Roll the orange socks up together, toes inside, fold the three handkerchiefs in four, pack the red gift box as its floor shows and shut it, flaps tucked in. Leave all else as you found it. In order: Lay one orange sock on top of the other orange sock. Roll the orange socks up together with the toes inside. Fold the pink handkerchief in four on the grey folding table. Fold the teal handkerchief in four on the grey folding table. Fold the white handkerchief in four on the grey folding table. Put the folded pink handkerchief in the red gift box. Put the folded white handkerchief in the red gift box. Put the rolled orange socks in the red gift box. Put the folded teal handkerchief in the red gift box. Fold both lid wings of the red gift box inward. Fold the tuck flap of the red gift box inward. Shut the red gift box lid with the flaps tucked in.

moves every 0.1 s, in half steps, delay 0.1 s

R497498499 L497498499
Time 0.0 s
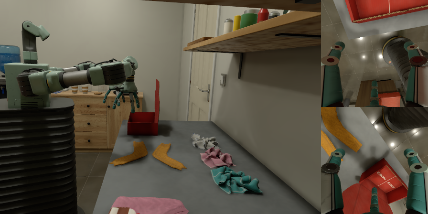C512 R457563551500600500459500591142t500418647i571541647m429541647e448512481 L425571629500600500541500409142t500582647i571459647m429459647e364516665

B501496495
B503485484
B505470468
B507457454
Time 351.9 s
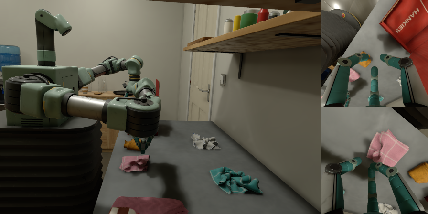C512 R484585464501600500494500600019t500462647i506495644m494496644e485536395 L465562549500600500527500596033t500524647i521488647m479488646e422507605

R550484461503512492500i521515503m480515503
R566484451504514489500i511509501m490510502
R576484446503518488500
R581486442503520488500i501503500m499503500
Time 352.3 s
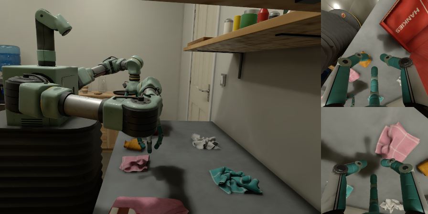C512 R492583458505600501500499600041t500471647i526512647m475513647e484534390 L465562549500600500527500596033t500524647i521488647m479488646e422507605

R584488443505520487500
R586492442507520486500i499501500m501501500
R586494444507522486500
R586498444507522486500
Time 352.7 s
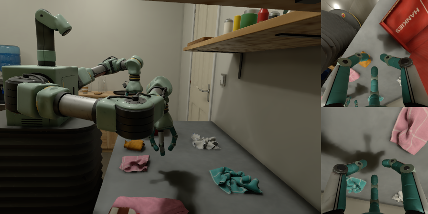C512 R504582451511599502509497600043t500471647i526514647m474515647e481533382 L465562549500600500527500596033t500524647i521488647m479488646e422507605

R587500446507522488500
R590504447509522487500
R591508449511522486500
R589514449510522484500
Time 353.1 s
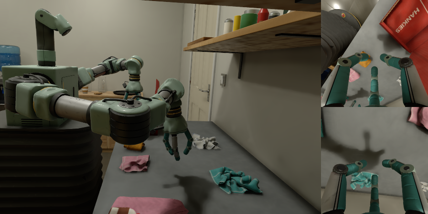C512 R520582442518598505522491597042t500471647i525515647m475515647e479534377 L465562549500600500527500596033t500524647i521488647m479488646e422507605

R587520450510522484500
R586526453513522485500
R584528454513522485500
R582532457514522487500
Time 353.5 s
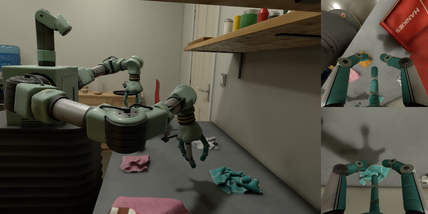C512 R534585435527596508532483593042t500471647i525515647m475515647e477538374 L465562549500600500527500596033t500524647i521488647m479488646e422507605

R574530461512520488500
R561526469511516490500
R544520477507512492500
R529512486
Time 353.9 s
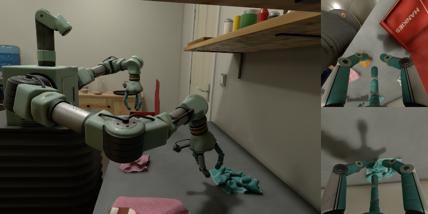C512 R546590429533594511540475588042t500471647i525515647m475515647e476544373 L465562549500600500527500596033t500524647i521488647m479488646e422507605

R514506491503504496500
hold
hold
hold
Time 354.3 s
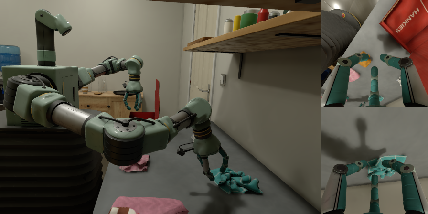C512 R548592428535593512542473587042t500471647i525515647m475515647e476546374 L465562549500600500527500596033t500524647i521488647m479488646e422507605

hold
R503498501
R510498502502500499500
R522498505504500500500
R531500505
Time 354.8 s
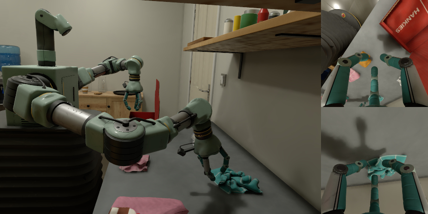C512 R549592428535593512542473586042t500471647i525515647m475515647e476546374 L465562549500600500527500596033t500524647i521488647m479488646e422507605

R538504506507500501500
R543508506509500500500
R545512506511500499500
R545518506512500501500
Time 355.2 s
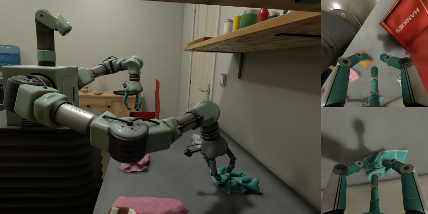C512 R555592429535593515542470586042t500471647i525515647m475515647e478546378 L465562549500600500527500596033t500524647i521488647m479488646e422507605

R541526503512502501500
R534532502512502503500
R524536500512502503500
R514536498511502504500
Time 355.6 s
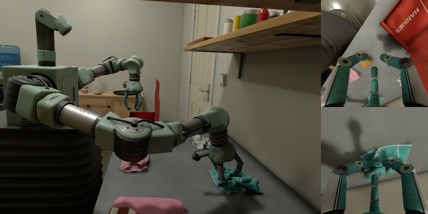C512 R562597430533592522543465583042t500471647i525515647m475515647e480548384 L465562549500600500527500596033t500524647i521488647m479488646e422507605

R506532499508502503500
R501526497505502502500
R499516498
hold
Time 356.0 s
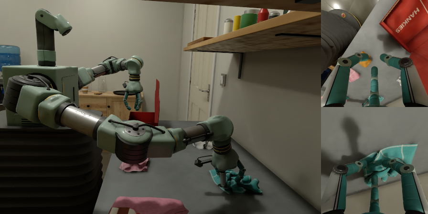C512 R564602430532591525545462581042t500471647i525515647m475515647e480551387 L465562549500600500527500596033t500524647i521488647m479488646e422507605

hold
R497498499
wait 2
R497498499
R497500499
hold
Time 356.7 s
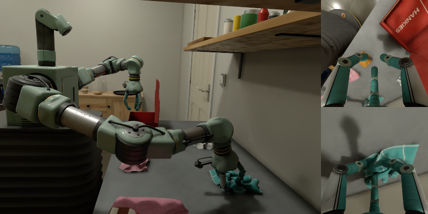C512 R564603430532591525545462581042t500471647i525515647m475515647e480551387 L465562549500600500527500596033t500524647i521488647m479488646e422507605

R496500497
R496500497
R496502497
R497502499501500502500
R497502499
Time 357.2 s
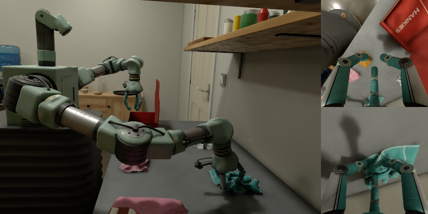C512 R564604430532591525545462581042t500472647i525515647m475515647e480552387 L465562549500600500527500596033t500524647i521488647m479488646e422507605

R497502499
R497504499t500498500
R497498499
hold
Rt500497501
hold
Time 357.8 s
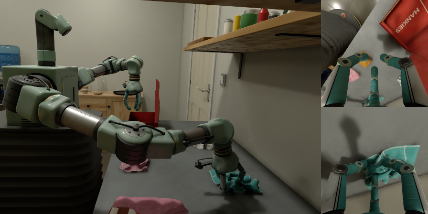C512 R564604430531592526545462581041t500472646i525515647m475515647e480551388 L465562549500600500527500596033t500524647i521488647m479488646e422507605

Rt500497501
hold
Rt500497501
R495498498
R490498494500502500500
R484498490
R476498487t500497501
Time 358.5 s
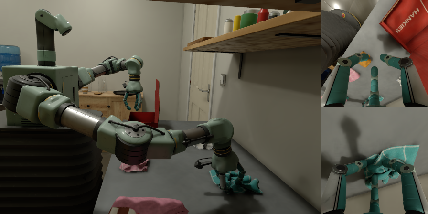C512 R563604430531592525545462581042t500471646i525515647m475515647e480552387 L465562549500600500527500596033t500524647i521488647m479488646e422507605

R472500482499502503500
R467500478
R465500477498504505500t500497501
R464500475498504505500
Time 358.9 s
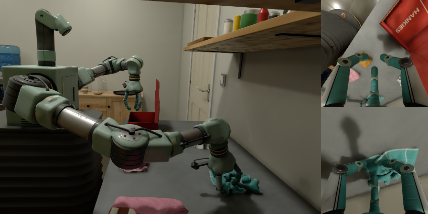C512 R560604427531592525546463580042t500471646i525515647m475515647e478552383 L465562549500600500527500596033t500524647i521488647m479488646e422507605

R462500476496504506500
R462500476496504506500
R462498476497504508500
R462498476497504508500
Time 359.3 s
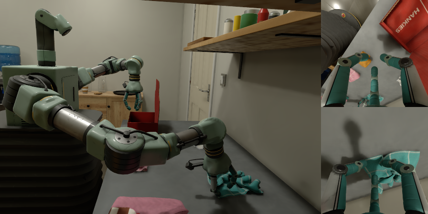C512 R554604424528593522549466580042t500471646i525515647m475515647e475553377 L465562549500600500527500596033t500524647i521488647m479488646e422507605

R462500476495504509500
R465500477494504510500
R465500477494504511500
R465500477493504512500
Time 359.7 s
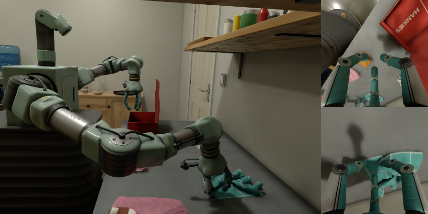C512 R549604420524595519553470580042t500471647i525515647m475515647e474552373 L465562549500600500527500596033t500524647i521488647m479488646e422507605

R465502477493504512500t500498501
R466502480493504512500
R472502482494504510500
R475502485494502510500
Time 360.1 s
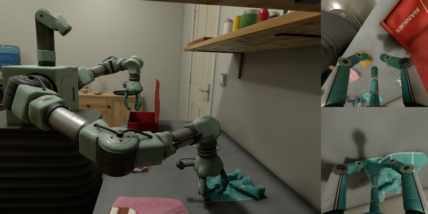C512 R543605417518597515556477580042t500471647i525515647m475515647e473551371 L465562549500600500527500596033t500524647i521488647m479488646e422507605

hold
hold
hold
hold
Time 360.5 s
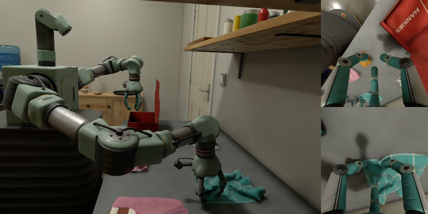C512 R541605416515598513557481580042t500471647i525515647m475515647e473550370 L465562549500600500527500596033t500524647i521488647m479488646e422507605

hold
R497498499505500502500
R498496496512500503500
R500496496521500503500t500497501
R499496494529500506500t500497500
